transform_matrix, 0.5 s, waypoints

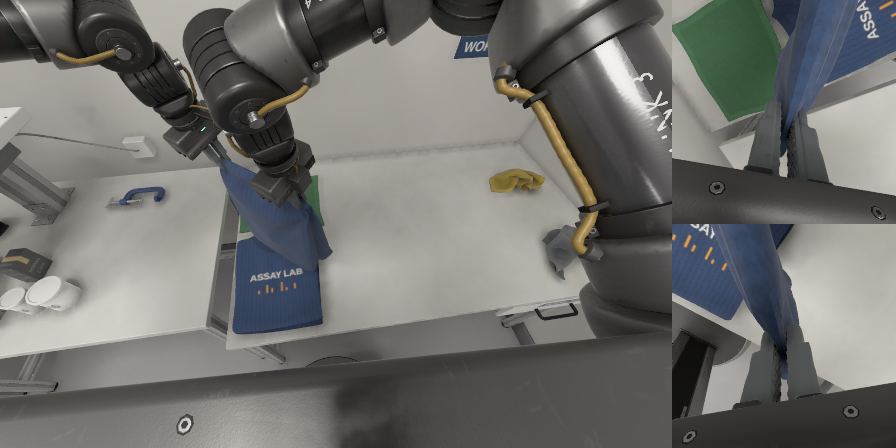R 459 44 1182, 16 -13 -98, 78 -60 20, 7. L 594 221 1182, 16 -13 -98, -78 59 -21, 7. Base. Head -5 55. Camera 121 -4 1570, 57 -5 -82, -9 -100 0
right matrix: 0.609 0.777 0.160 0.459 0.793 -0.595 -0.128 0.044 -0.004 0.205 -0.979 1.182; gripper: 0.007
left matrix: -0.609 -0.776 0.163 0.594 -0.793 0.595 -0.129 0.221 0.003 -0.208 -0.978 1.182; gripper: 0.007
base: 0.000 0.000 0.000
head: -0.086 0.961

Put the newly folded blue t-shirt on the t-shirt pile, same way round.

right matrix: 0.607 0.779 0.159 0.459 0.795 -0.594 -0.127 0.041 -0.004 0.203 -0.979 1.182; gripper: 0.004
left matrix: -0.607 -0.778 0.163 0.595 -0.795 0.594 -0.127 0.218 0.002 -0.207 -0.978 1.183; gripper: 0.005
base: -0.016 -0.001 0.102
head: -0.084 0.960
